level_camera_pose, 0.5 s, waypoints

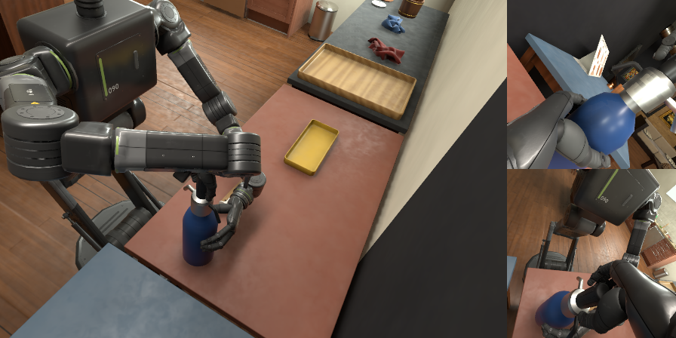R -22 610 502, 0 100 0, -50 0 87, 47, tips 15 16 124, 21 78 126, 4 77 125, -13 78 121, -28 80 110. L -22 782 503, -93 8 -37, -37 0 93, 85, tips 15 2 125, 21 -97 125, 4 -97 125, -13 -98 122, -29 -95 107. Base. Camera 918, 11 72 68, 99 -15 0
R494653376500600500450500587047t500500500i500500500m500500500r500500500l500500500 L494695376407508463463500593085t500500500i500500500m500500500r500500500l500500500 B500500500

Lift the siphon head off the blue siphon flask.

R494652376501600500550500587047l500499500 L494695376407508463463500593069t501456497i499523501m501514499r500505500l500505502
